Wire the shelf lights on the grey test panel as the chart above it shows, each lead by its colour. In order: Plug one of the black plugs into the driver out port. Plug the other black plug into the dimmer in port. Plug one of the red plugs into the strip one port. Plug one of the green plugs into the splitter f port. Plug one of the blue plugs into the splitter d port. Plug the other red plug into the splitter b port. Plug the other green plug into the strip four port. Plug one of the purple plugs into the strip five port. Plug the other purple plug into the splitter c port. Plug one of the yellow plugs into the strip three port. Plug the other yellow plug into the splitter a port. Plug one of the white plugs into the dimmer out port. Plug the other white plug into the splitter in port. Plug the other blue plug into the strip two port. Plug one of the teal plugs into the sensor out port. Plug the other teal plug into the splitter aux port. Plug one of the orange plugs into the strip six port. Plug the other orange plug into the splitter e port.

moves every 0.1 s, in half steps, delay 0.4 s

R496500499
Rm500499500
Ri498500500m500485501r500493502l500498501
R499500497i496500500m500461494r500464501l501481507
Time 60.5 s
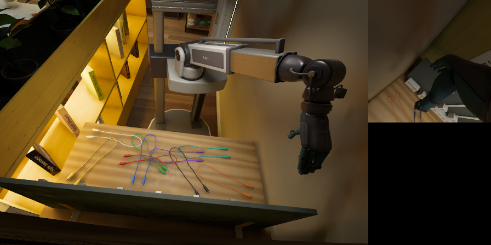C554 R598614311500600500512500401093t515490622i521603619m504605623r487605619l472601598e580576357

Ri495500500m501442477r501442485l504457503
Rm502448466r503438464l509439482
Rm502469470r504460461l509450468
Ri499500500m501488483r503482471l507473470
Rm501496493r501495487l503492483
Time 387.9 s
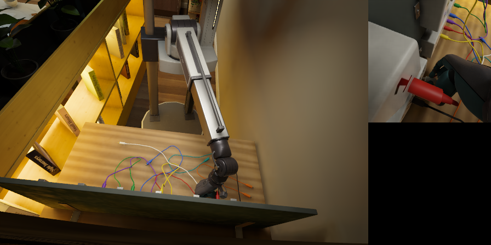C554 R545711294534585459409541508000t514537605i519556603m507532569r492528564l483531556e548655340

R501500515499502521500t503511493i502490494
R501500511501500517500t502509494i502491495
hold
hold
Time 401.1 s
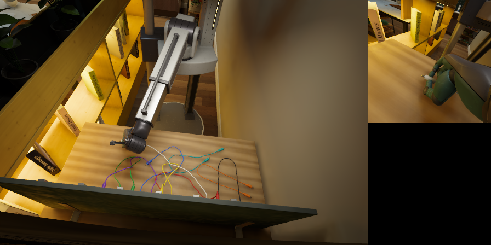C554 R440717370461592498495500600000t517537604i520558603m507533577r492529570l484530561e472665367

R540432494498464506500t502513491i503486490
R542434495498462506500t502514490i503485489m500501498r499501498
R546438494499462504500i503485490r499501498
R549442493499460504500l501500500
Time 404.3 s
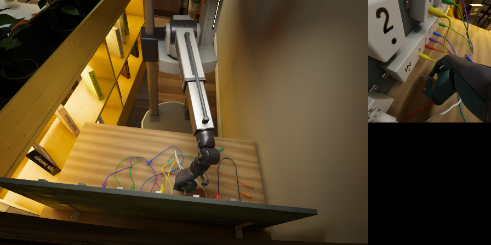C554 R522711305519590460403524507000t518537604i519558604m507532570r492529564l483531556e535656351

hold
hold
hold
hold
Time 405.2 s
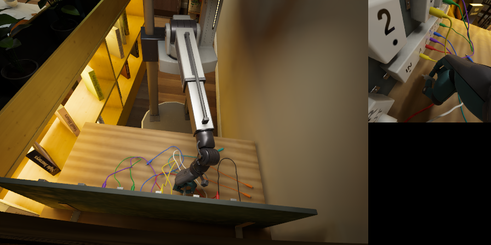C554 R521711305519590460403524507000t519537603i519559605m507532570r492529564l483531556e534656350

R498500480
R498500482
R497500484
R498500487
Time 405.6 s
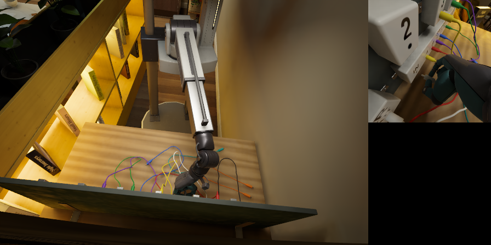C554 R522710300522589461403524501000t519537603i520559604m507532570r492529564l483531556e534656348

R498500487
Rt501510494i501489493
R500500494t501512492i501487492
Rt502514491i501485490
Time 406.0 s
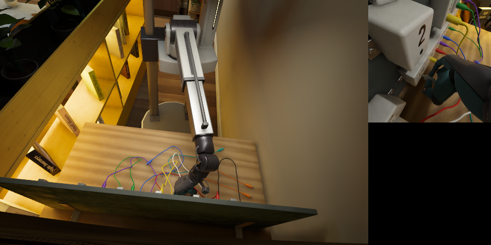C554 R521711297522589461403524501000t519537603i520559604m507532570r492529564l483531556e533656344

Rt503516489i501483489
Rt503518487i502482487
Rt504520485i504481486
Ri504482487
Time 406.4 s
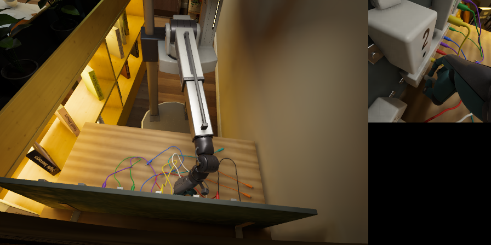C554 R521710296522589461403524501000t518537603i522558604m507532570r492529564l483531556e533656343

R500502494t504524480i505479483
R501506492t504525479i506478482
R500508487t504526478i506477481
R501506485
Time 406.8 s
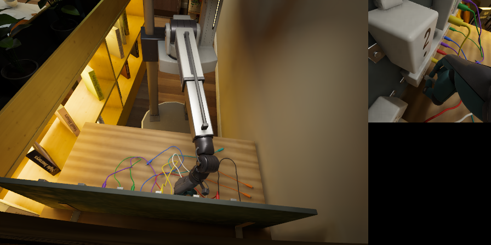C554 R521710296522589461403524501000t518537604i519557603m507532570r492529564l483531556e533656343

R501506484
R502506482
R502504482t504525479i506476479
R503504480
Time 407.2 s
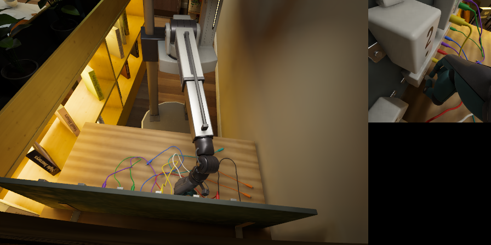C554 R521711295522589460403524501000t518538604i519557603m507532570r492529564l483531556e533657342

R501504484
R503506484
R502506488
R504506495
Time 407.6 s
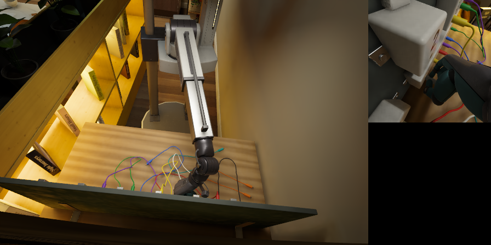C554 R521711294522589460403524501000t517538604i519557603m507532570r492529564l483531556e533657341

R503506499
R504506501
R503504503
hold
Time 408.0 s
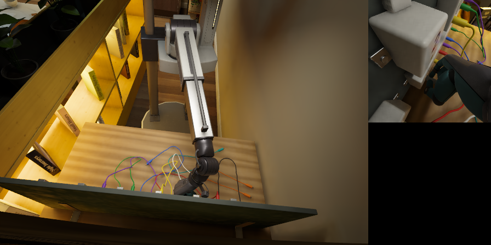C554 R521711294522589460403524501000t516538604i519557603m507532570r492529564l483531556e533657340

hold
Rt503522484i504480484l500500501
Rt501509495i502491495r500500499l500500501
Rt500499500i500501500r501500500l501500500
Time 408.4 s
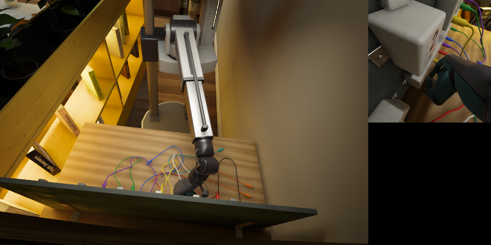C554 R521711294522589460403524501000t517538604i519557603m507532570r492529564l483531556e533657341

Rr500500501l501500500
Rr499500500
Rt500499500i499500500r499500500
Rt500497501i499502501
Rt499493500i499506501m500500505r500500503l500500502
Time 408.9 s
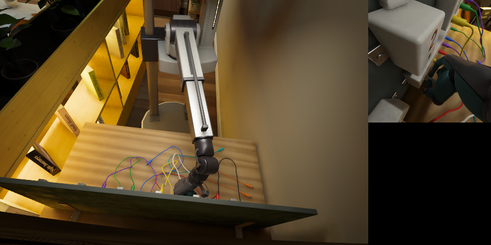C554 R521711294522589461403524501000t518537605i520559604m507532570r493529564l483531556e533657342

Rt499490500i498509502m500499507l500500505
Rt500494500i498508501m500502508r499501509l499501510
Rt500498499i499503500m500503509l500500507
Rt501501499i500499500m500503509l500500506
Rm500502507r500501503l500500505
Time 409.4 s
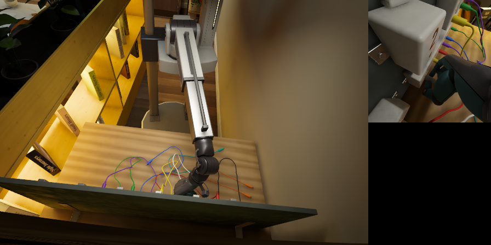C554 R521711294522589461403524501000t517533605i519562604m507532571r492529565l483531556e533657342

R499496508r500501503
R500490519m499501503r500501503
R497478539500502500500r500501502l500501502
R493468557499506502500
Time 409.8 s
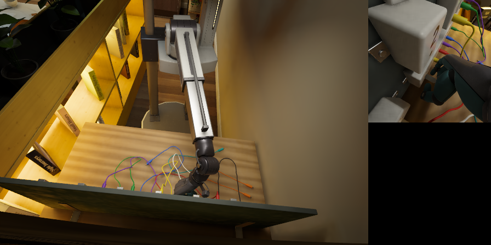C554 R521711294522589461403524501008t517528604i517568605m507534582r491530574l482531565e533657342

R485456575499512504500l500501502
R476448589498518506500m500501500
R467444592499522508500
R455440588499528510500
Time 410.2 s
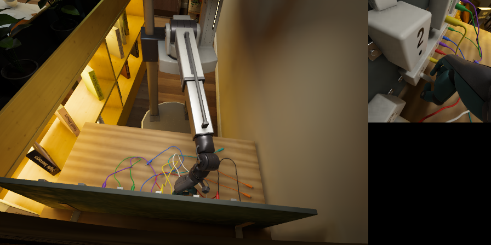C554 R521709299522589460403524501008t518528604i518567605m506536586r491531577l482531569e533655346

R444438578501532511500
R435440573500536513500
R426458568501540515500
R419486565503542516500
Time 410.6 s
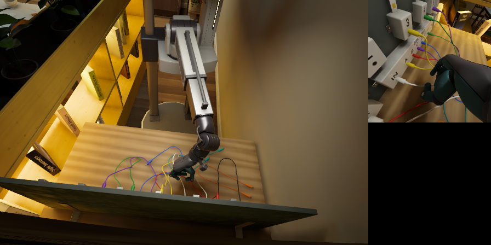C554 R516698318513589457403520513008t518528604i518567605m506536586r491531578l482532570e533646363

R423526559504540514500
R434562552502534511500
R445580543503528509500
R455584533504524508500
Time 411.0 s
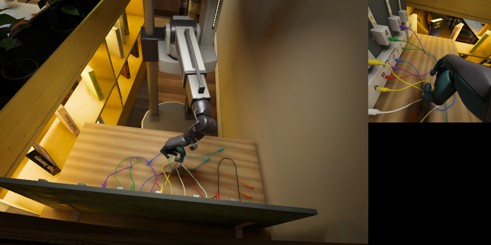C554 R502686335493589456408511538008t518528604i518567605m506536586r491531578l482532570e528638374

R466574520504516506500
R475562506503510503500
R484542499
R491526497500502500500
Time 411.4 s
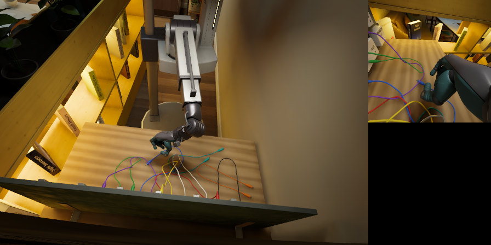C554 R487696347475589461420503560008t518528604i518567605m506536586r491531578l482532570e521649377

R495512496
hold
hold
R494516492500502500500
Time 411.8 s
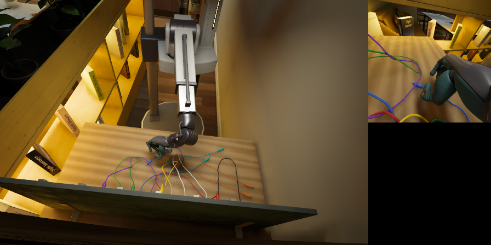C554 R481710350469588465425500567008t518528604i518567605m506536586r491531578l482532570e517661375

R489532484500504500500
R484542480
R484544480500502500500
R487538483
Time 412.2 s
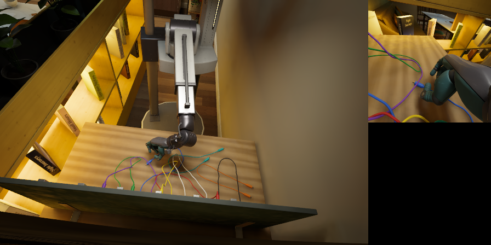C554 R480711349469588465426500567008t518528604i518567605m506536586r491531578l482532570e517662375

R489530488
R492524493
R497518497
R501510498
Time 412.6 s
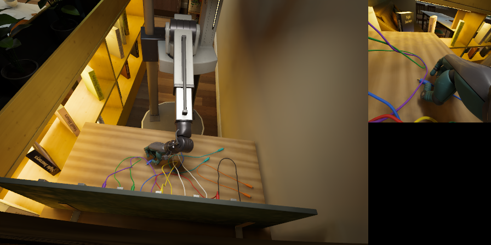C554 R477720346468588466427500569008t518528604i518567605m506536586r491531578l482532570e515670370

R501508496501500498500
hold
Ri499501502
Rt499502500i499500501
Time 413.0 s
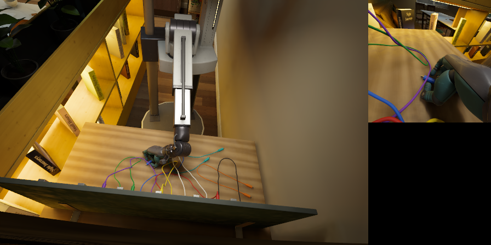C554 R476725344467588466427500569008t518528604i518566604m506536586r491531578l482532570e513674368

Rt499505501i500497501
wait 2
Rt499503500i500496500
Ri500496500
Rt499502500i500496500
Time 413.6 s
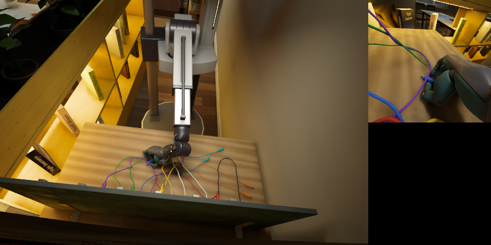C554 R476725344468588466428500569006t518530604i518566604m506536586r491531578l482532570e513674368

Rt499502501i501496500
Rt499503501i501496500
Rt499502499i500498499
Rt500509496i502491495m500499497r500499496l501500498
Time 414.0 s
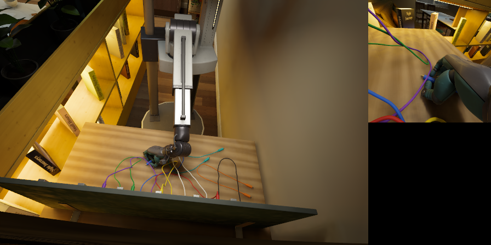C554 R476725344468588466428500569000t519533603i519561604m506536586r491531578l482532570e513674368

Rt501516491i503485490m500498496l502499496
R500506500t501517491i503484489m500498496r500499496
R504504506t501517491m501498496r500499496l502500496
R512502515m501498496r500499496l502500496
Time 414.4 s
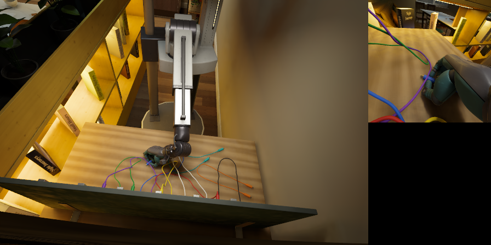C554 R476725344468588466428501569000t519534604i519559604m506536586r491531578l482532570e513674368

R526498528t500517490m500499496r500499496
R538488538m500499496r500499496l501499496
R535456533m500499496r500499496l500499496
R528426522502496501500t501513492i502489493m500499496r500499496
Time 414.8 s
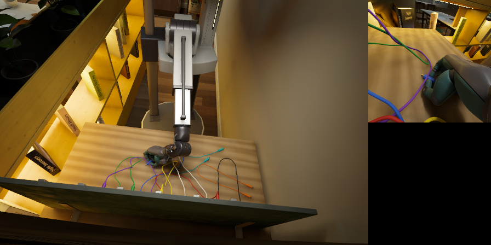C554 R476725344468588466428501569000t520536603i519557603m506534582r492530574l483531566e514674368

R530418510500486500500t502514491i502488493m500499496r500499496l500500498
R538418500500478500500t502515489i502487491m500499496r500499496l500501498
R544422494500470500500t503517488i503485490m500500496r500500496
R549426487499466502500i502485489
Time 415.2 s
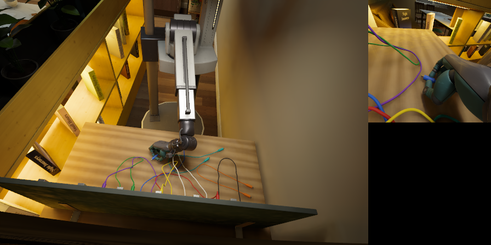C554 R483720351468588466427500569000t518536604i519557603m507533577r492529570l484530561e519670375

R551430473499474502500m500501498
R555436457498484499500i503485490r500501497l501500500
R552442446498490499500
R548444440499494497500
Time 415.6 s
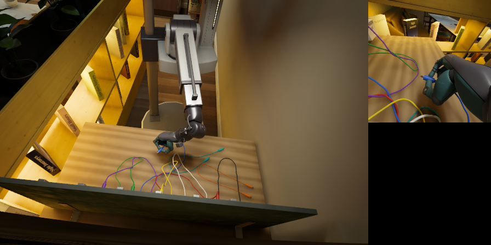C554 R492703352474588461418500557000t518537604i520557603m507532572r492528566l483531558e526654383

R543440436497492495500
R535438434497486491500
R530446430494480485500
R528460423492474480500
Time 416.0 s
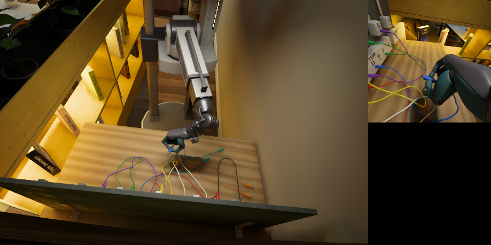C554 R503688344479588457410500544000t518536604i520557603m507533570r492529564l483531557e534643380

R532486418493470477500
R534512417496470475500
R533538429497474478500
R526556441496478482500
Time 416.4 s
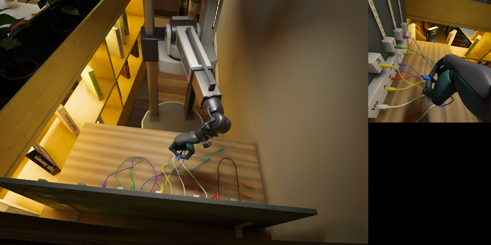C554 R512675330489588454407507535000t518536604i520557603m507533570r492529564l483531556e539630370

R517552451498484487500
R508536456499490491500
R503522467
R499510478
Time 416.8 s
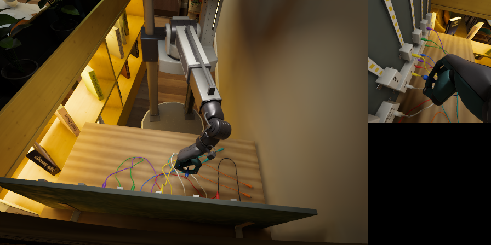C554 R521676312514586451404524515000t518536604i520557603m507533570r492529564l483531556e536628360

R497504491t502516489i502487492m500500499
Rt502511492i501491495l500501500
R498500499t502508495i501494497
hold
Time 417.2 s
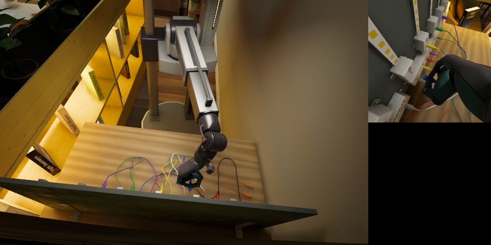C554 R524684303524584452405531507000t518536604i520557603m507533570r492529564l483531556e534634353

Rl501500501
hold
hold
R498500493498498499500t501509494i501491495
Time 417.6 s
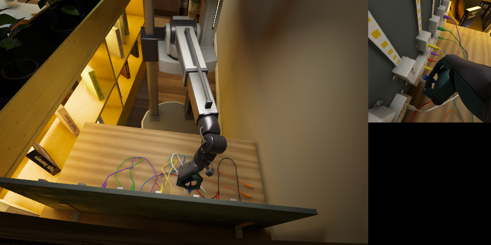C554 R524685302524584452405531507000t519536604i519558604m507533570r492529564l483531556e534635352

R499500485496496501500t501510494i501490494
R499500483496496501500
R499500485
R496500486498500499500
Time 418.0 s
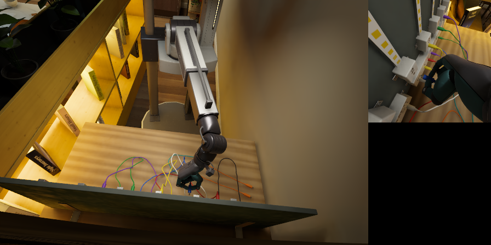C554 R524685302524584452405531507000t519536604i520558604m507533570r492529564l483531556e534635352

R497500484
R499500485
R498500487
Rt502511493
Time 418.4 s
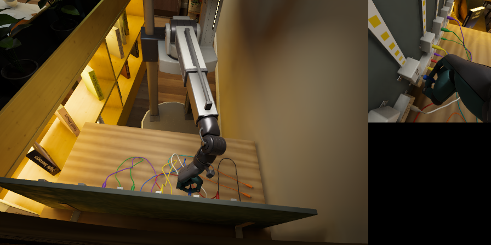C554 R524685298525583450405531504000t519536604i519558604m507533570r492529564l483531556e534635350

Rt503513492i503488492
Rt503515490i503486490
Rt503517488i504484488
Rt503519486i504483487
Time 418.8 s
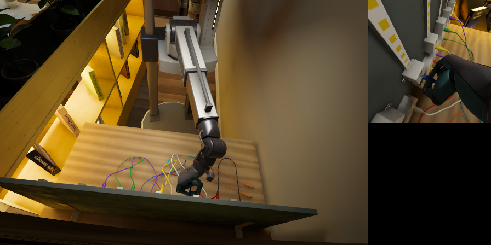C554 R524685296525583450405531504000t518537604i519558604m507533570r492529564l483531556e533636348

R497500495t504524482i505480483
R498502493t504525480i506479482
R499502491t505527479i506478482
R498502489t505527478
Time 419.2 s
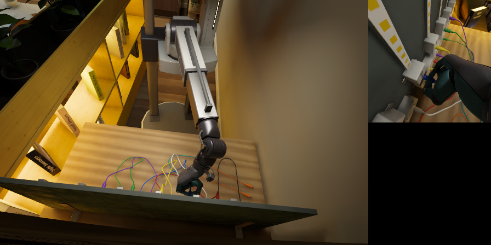C554 R524685296525583450405531504000t519537604i519557603m507533570r492529564l483531556e533636348

R498504487
R499504485
R499504485
R499504485
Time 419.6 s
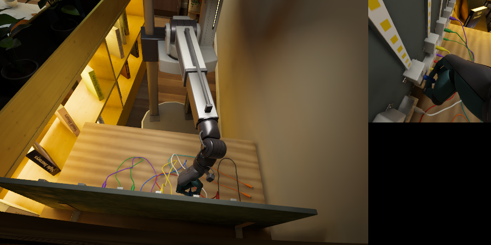C554 R524685295525583449405531504000t518537604i519556602m507533570r492529564l483531556e534636347

R499504485
R499504483
R499504485t504526478i506477480
R501506492
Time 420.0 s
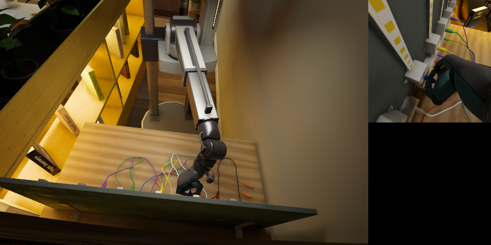C554 R523685294525583449405531504000t518537604i519557603m507533570r492529564l483531556e534636346

R501506498
R499504502
R499504502
R499504502
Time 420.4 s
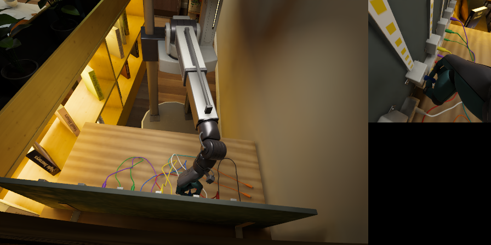C554 R523685294525583449405531504000t517537604i519557603m507533570r492529564l483531556e533636345

hold
hold
Rt502521484i504482486
Rt500508495i501493496r500500499
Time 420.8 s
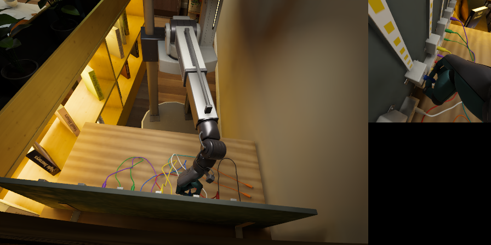C554 R523685294525582449405531504000t518537605i519556603m507533570r492529564l483531556e533636346

Rt500499500i500501500r499500500l499500500
Rr499500500l500500499
Rt500499500r500500499l501500500
Rt500499499i500501500r501500500l501500500
Rt500497499i499502500
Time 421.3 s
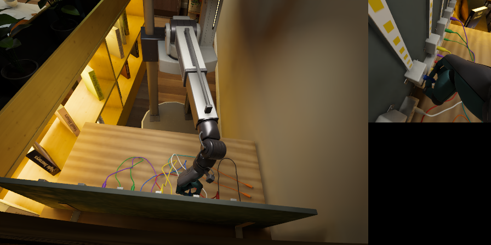C554 R523685295525583449405531504000t518536605i519558603m507533570r492529564l483531556e533636346

Rt499493500i498507501m500500504r500500503l500500502
Rt499491500i498510502m500501507r499499506l500500508
Rt499495500i499507502m500502512r499501509l499500511
Rt500499499i500502501m500502508l499500506
Rm500501504r500501505l500500506
R500498500i500499500m500501503r500501503l500500505
